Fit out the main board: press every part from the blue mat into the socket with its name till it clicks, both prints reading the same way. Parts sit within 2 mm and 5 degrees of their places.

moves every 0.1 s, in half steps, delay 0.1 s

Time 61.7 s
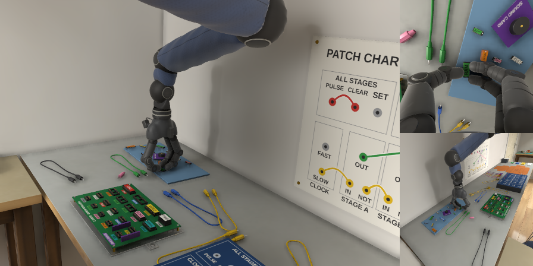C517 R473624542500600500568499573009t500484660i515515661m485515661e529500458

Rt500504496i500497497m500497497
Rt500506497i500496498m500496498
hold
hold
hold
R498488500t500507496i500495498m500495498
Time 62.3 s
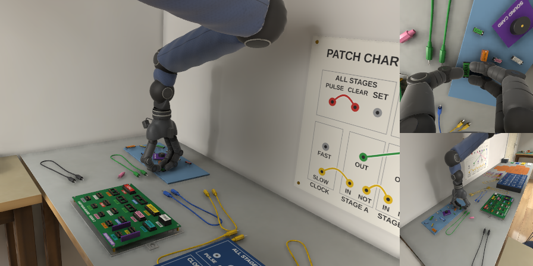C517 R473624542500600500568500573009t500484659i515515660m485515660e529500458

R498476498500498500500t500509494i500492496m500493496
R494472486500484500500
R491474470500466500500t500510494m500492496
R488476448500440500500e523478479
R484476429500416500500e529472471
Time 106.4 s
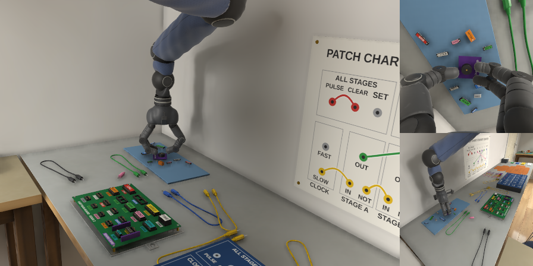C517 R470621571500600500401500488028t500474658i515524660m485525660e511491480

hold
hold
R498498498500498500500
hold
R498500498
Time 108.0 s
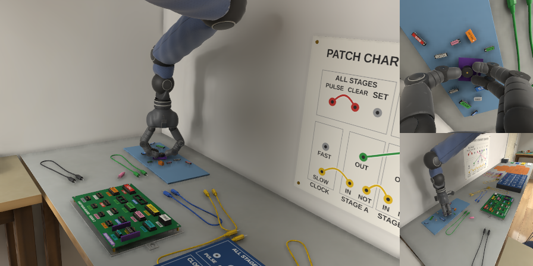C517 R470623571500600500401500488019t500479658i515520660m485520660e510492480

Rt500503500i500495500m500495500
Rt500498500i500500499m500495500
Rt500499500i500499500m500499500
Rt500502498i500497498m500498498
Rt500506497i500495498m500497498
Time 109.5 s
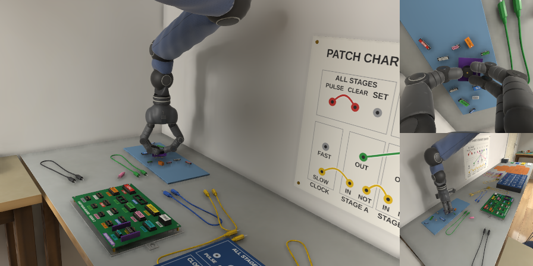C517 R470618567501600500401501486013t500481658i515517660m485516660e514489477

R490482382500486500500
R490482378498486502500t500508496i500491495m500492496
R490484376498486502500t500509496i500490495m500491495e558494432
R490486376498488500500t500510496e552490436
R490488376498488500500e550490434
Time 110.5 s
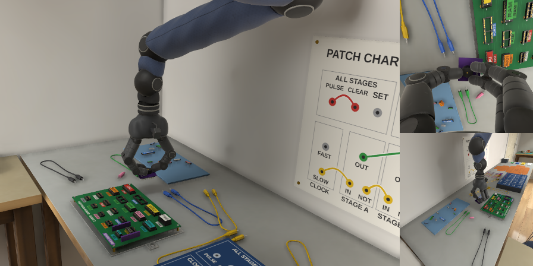C517 R467611503501600501407501462012t500481658i515517661m485516660e545484441

R490498376498486500500e532500433
R490502376498486500500t500506497i500492495m500493496
R490504376498486500500t500507497i500491495m500492496
R490506378498486500500t500506497m500493496
R490508382498488502500e522506429
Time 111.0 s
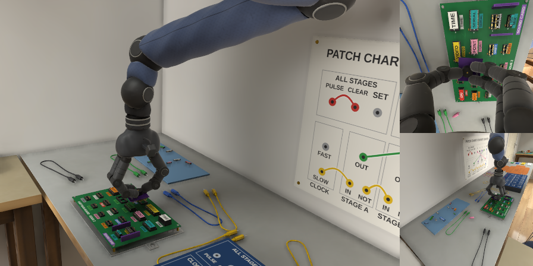C517 R465612470501600501413502450012t500481658i515517661m485516660e553485423

R492510390498488502500
R493512416498490500500
R496512442
R497508472498498500500t500506498
hold
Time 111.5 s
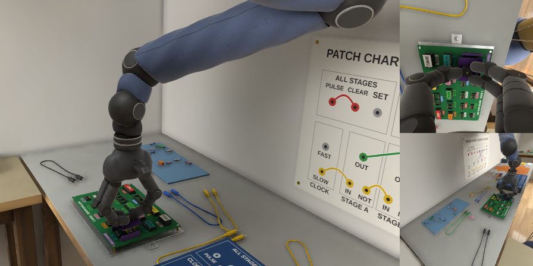C517 R464615445500600501418501442012t500481658i515517661m485515660e557488409

hold
hold
R496498498
R496502498500498500500
R498506500
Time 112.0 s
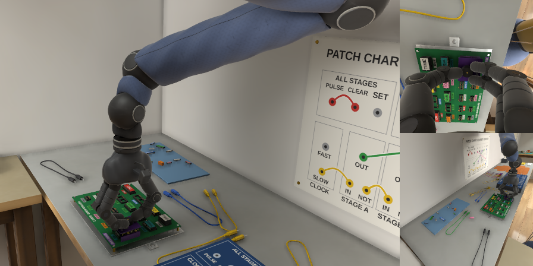C517 R464616444500600500419500442012t500481658i515517661m485515660e557488409

R498510500
R498512498
R498512498
R498518498t500508497
R498524500t500510495m500493497
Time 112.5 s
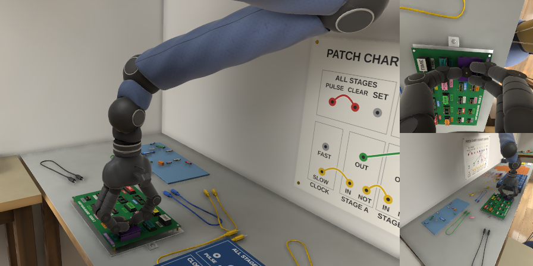C517 R464618444500600500419500441013t500480658i515516659m485515659e557489409

R500530500t500512495i500491497m500492497
R500532500
R498532498
R498530498t500511497
R498520498
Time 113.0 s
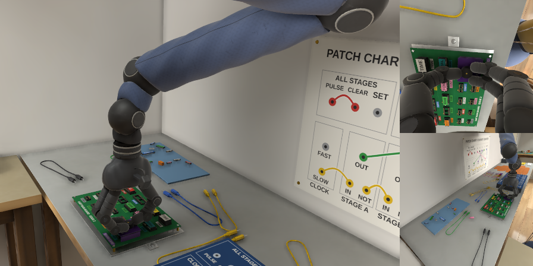C517 R464619444500600500419500441014t500480656i515516657m485515657e557490409

R498510498t500509498i500493499m500494499
R498500498t500503499i500497499m500498499e502494498
R498492498t500499499i500500499m500500499
R498492498t500497499i500502499m500502499
R496492498t500496500i500503499m500503499
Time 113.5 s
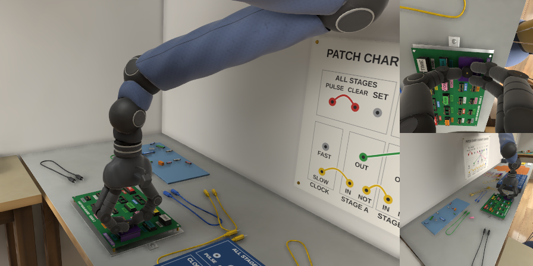C517 R464619444500600500419500441015t500479657i515517658m485516658e557489409

Rt500496500
Rt500497501i500504501m500505501
Ri500504502m500505502
R498496498t500499502i500504502m500505502
R498490498
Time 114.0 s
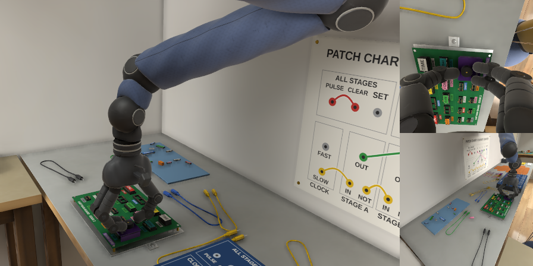C517 R464618444500600500419500441025t500475657i515522659m485522659e557489409

R498480500t500499501m500502501
R498466500
R498456498
R496456500
R496462498
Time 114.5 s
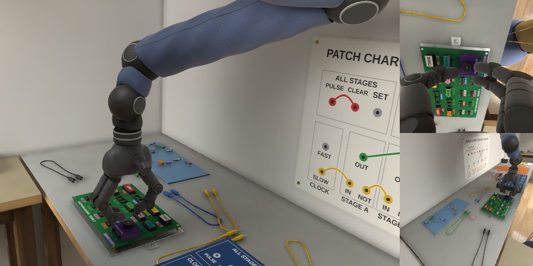C517 R464610444500600500419500441028t500474658i515524659m485524660e558486408

R496476500
R498492500
hold
hold
Rt500500501i500501501m500501501
Rt500492508i500508508m500508508
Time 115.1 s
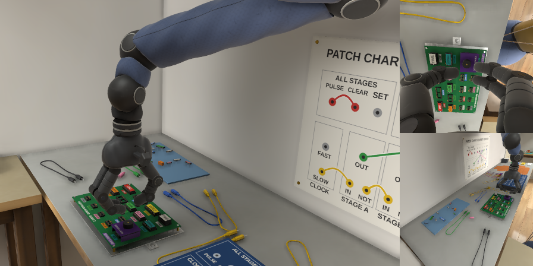C517 R464607444500600500419500441028t500474658i515524660m485524660e558484408

Rt500472519i500528518m500528518
Rt500452519i500551518m500551518
Rt500450511i500556510m500556510
Rt500464501i500539501m500538501
Rt500479496i500519497m500518497
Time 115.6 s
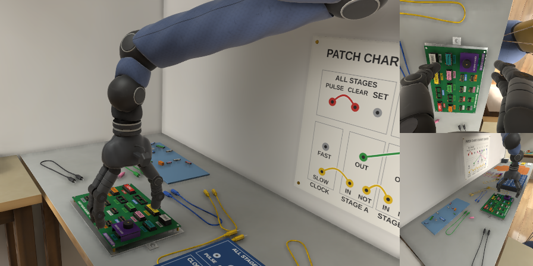C517 R464607444500600500419500441135t500423680i515580680m485580681e558484408

Rt500490497m500505498
hold
Rt500504500i500496500m500497500
Rt500513500i500487500m500488500
R496498498502502500500m500488500
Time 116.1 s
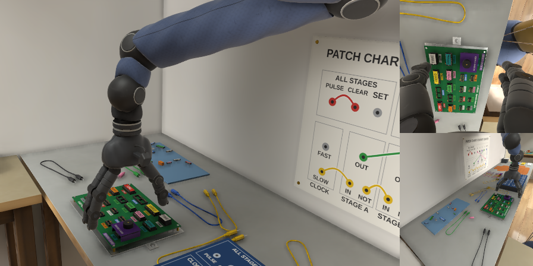C517 R464607444500600500419500441152t500412677i515587678m485588678e558484408

Rt500510500i500489500m500490500
R496500498t500507500i500489500m500490500
Rt500506500i500488500m500489500
Rt500505500i500489500m500489500
R496498498t500506500i500489500m500489500
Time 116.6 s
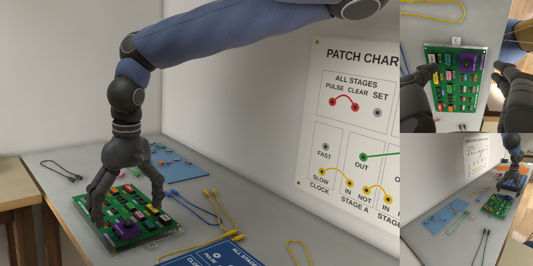C517 R464607444500600501419501442119t500427677i515567678m485569679e558484407

R496500498t500507500i500488500m500489500
Rt500508500i500488500m500489500
Rt500509500i500488500m500489500
R496498498t500509500i500488500m500489500
R496500498t500509500i500488500m500489500
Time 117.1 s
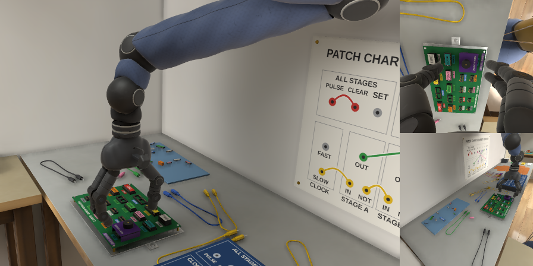C517 R463607444500600501419501442091t500438677i515550678m485553678e558484408

Rt500509500i500490500m500488500
Rt500509500i500495500m500495500
R496498498t500510500i500497500m500495500
Rt500511500m500497500
R496500498t500501499i500497499m500497499
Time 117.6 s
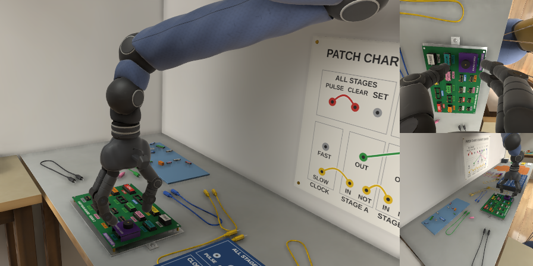C517 R463608444500600501419501442066t500452677i515540678m485541679e558485408

Rt500506499i500493499m500492499
Rt500502500i500499500m500499500
R496498498t500510499i500496499m500495499
R496500498t500503500i500503500m500503500
hold
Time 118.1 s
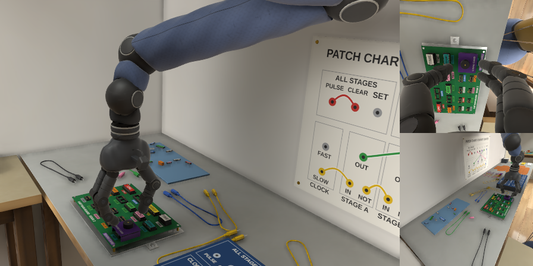C517 R463608443500600501419501442052t500461676i515535677m485536678e558485408

Ri500503501
R496498498
R496500498
hold
hold
R496500498
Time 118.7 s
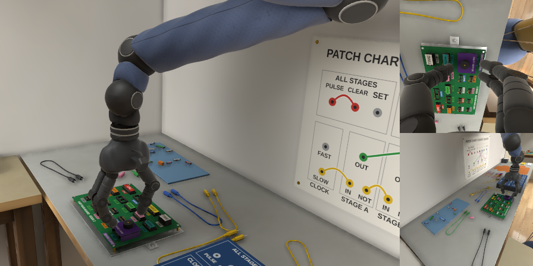C517 R463609443500600501419501442056t500460676i515538678m485539678e557486408

hold
hold
R498498498
hold
R496500498
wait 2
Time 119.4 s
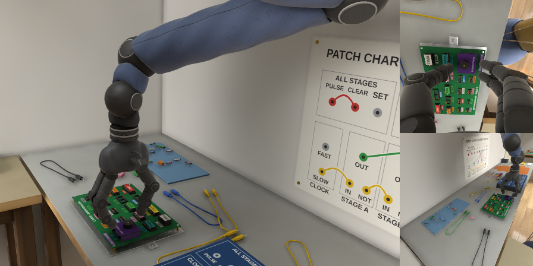C517 R462610443500600501419501442056t500460676i515538678m485539678e557486409

hold
R498506498
R498516496
R498520496e498504496
R498518498
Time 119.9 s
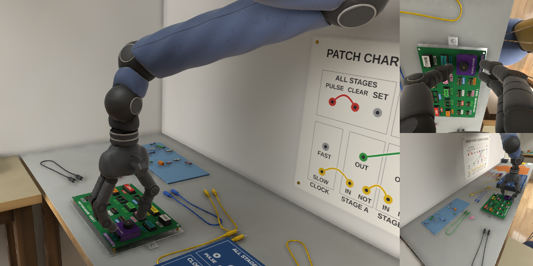C517 R462612443500600501419501442056t500460676i515538678m485539678e557487409

R496514500
R496514498
R498510500
R498506500
R498502498
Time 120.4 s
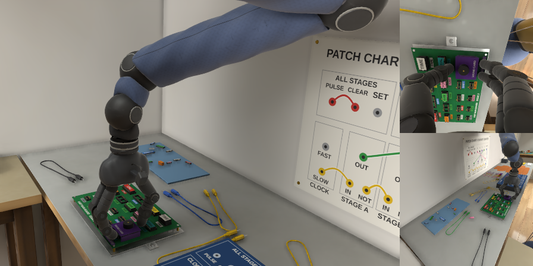C517 R462617443500600501419501442056t500460676i515538678m485539678e557489410

hold
hold
Rt500504500i500496500m500496500
Ri500495500
Rt500505500i500495500m500495500
Rt500504500i500495500m500495500
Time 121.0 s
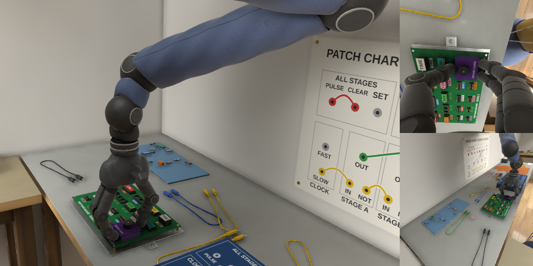C517 R462617443500600501419501442049t500463676i515535678m485536678e557489409

Rt500499500i500500499
Rt500506499i500495499m500496499
Rt500520494i500485496m500486496
Rt500532488i500475493m500477493
Rt500534487i500473492m500474492
Rt500534486i500472491m500473491
Rt500533487
R496494498m500473492
R496490498
R496488498
R496486498
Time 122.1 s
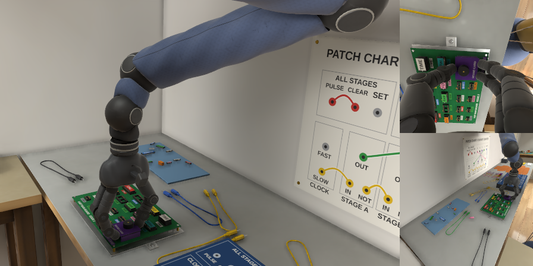C517 R462617443500600501419501442043t500467676i515533678m485533678e557489409

R496484500
R496484500
R496482498
R498488500
R498490498t500530488i500478493m500479493
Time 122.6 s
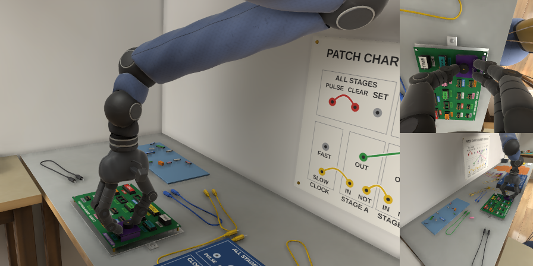C517 R462615443500600501419501442029t500473674i515525676m485524676e557488409

R498486498t500530487
R498484498i500477492m500478492
R496482498t500531486i500475491m500476491
hold
R496492498500500498500
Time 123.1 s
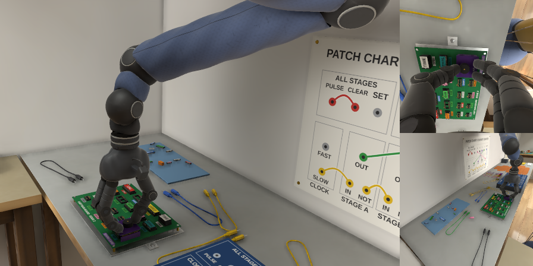C517 R462613443500600501419500442025t500477674i515524677m485524677e557487409

Rt500516494i500485495m500484494
R500498500t500516493i500485494m500483494
hold
hold
R498494498t500514493i500486494m500485493
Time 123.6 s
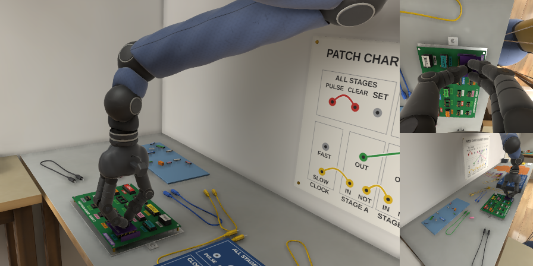C517 R462612443500600501419501442000t500491670i515512675m485515675e557487410

R498488498t500509496i500491496m500489495
R498486500t500504498i500495498m500494497
R498486500t500502499i500498499m500496498
R498490500t500498501i500502500m500500499
R498492500t500489504i500509503m500507502
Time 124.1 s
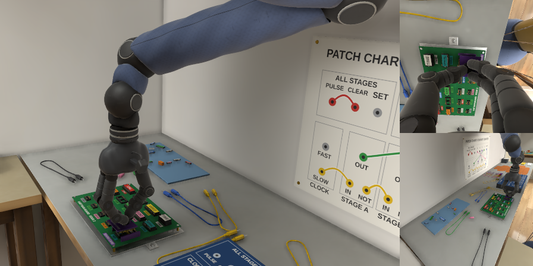C517 R462610443500600501419501442000t500490671i515511675m485514675e557486409

Rt500484505i500514504m500511503
Rt500485504m500511503
hold
Ri500503500
Rt500499500
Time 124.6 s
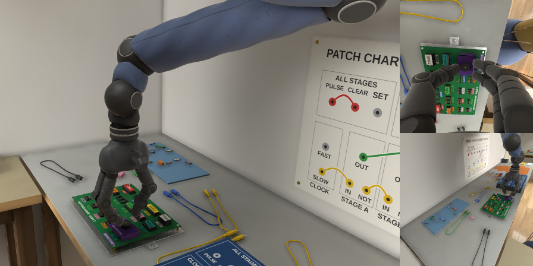C517 R463609443500600501419501442028t500474676i515524678m485524678e557485409

hold
hold
R498500504500494500500
R500502508500490500500
R500504508500488500500
R500506506500490500500
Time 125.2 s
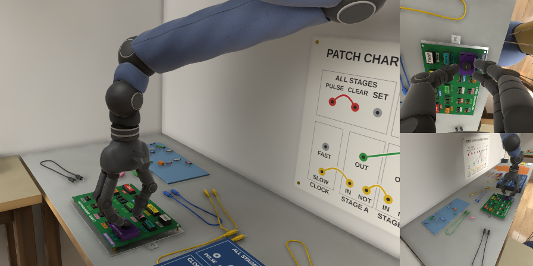C517 R463610444500600500422501438030t500473676i515525678m485525678e557486410

R498508502
R498510498
R498510498
R498510498
R496506498
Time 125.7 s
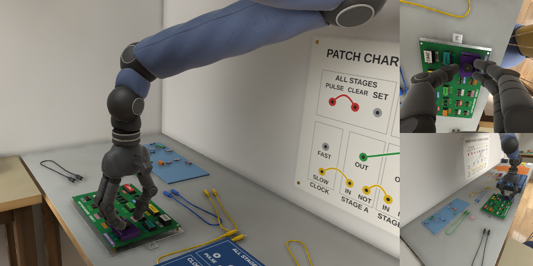C517 R463613445500600500424500435030t500473676i515525678m485525678e557487410

hold
R498498500
Rt500504500i500496500m500497500
Rt500505500i500495500m500496500
Rm500496500
Rt500505500i500495500m500496500
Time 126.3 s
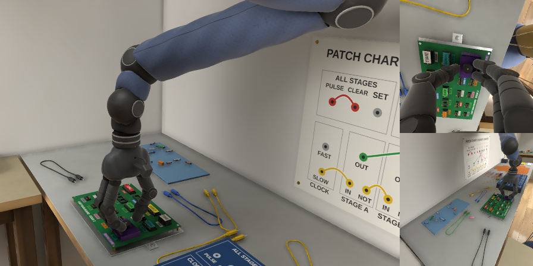C517 R463614445500600500424500435025t500476676i515523678m485523678e557488410

Rt500504500i500495500m500496500
Rt500505500i500495500m500496500
Rt500504500i500495500m500496500
Rt500504500i500495500m500496500
Rt500499500i500495500m500495500
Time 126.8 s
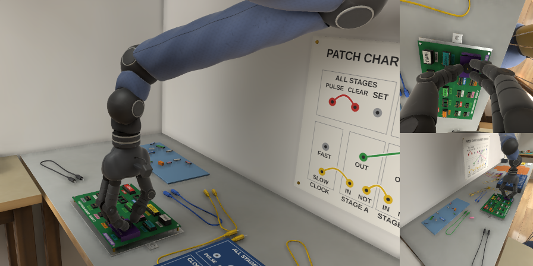C517 R463614445500600500424500435012t500482676i515516678m485518678e557488410

Rt500499500i500495500m500501500
Ri500494500
Ri500494500
Rt500504498i500497498m500496499
Rt500506498i500497498m500494499
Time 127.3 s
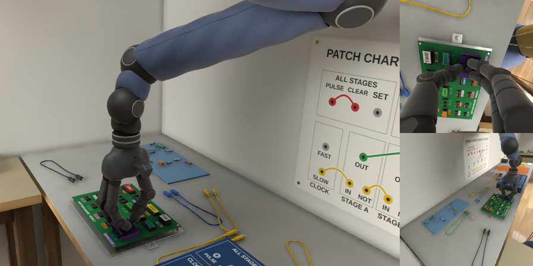C517 R463614445500600500424500435011t500481677i515511679m485518678e557488410

hold
hold
Ri500497499
R496494498
R496490498
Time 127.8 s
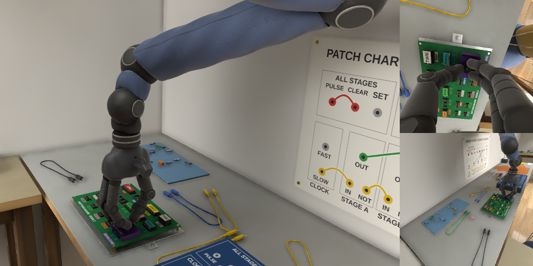C517 R463614445500600500424500435007t500483676i515510678m485516678e557488410

R498486498t500504499m500496499
R498484500t500503499i500498499m500497499e504486492
R496482500t500503499i500498499m500497499
R496480498t500500502i500499501m500499501
R496480498t500501502m500498501
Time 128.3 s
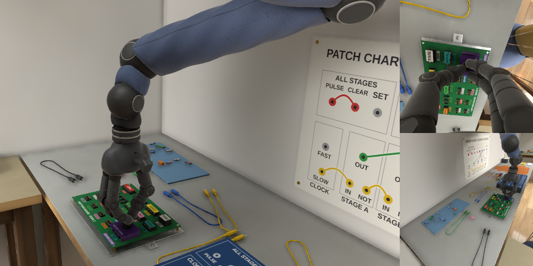C517 R463611445500600501424500435000t500488675i515507677m485511677e557485410

R498484498t500501502m500498501
Rt500504500m500496500
Rt500503499i500497499m500498499
Rt500506497i500495498m500496498
Rt500508496i500493497m500494497
